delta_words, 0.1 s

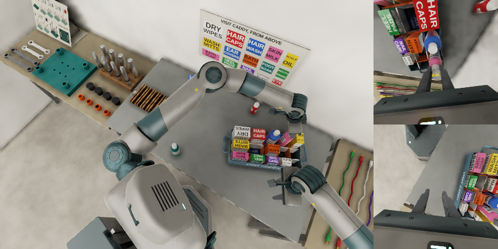R 344 889 112, 0 100 0, 14 0 99, 42. L 479 913 383, 34 94 -5, 14 0 99, 25. Base. Camera 1890, -3 90 43, 100 3 0

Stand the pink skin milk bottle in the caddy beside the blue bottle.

R right 0 L down 24 tipaway 0 close 3 B500500500
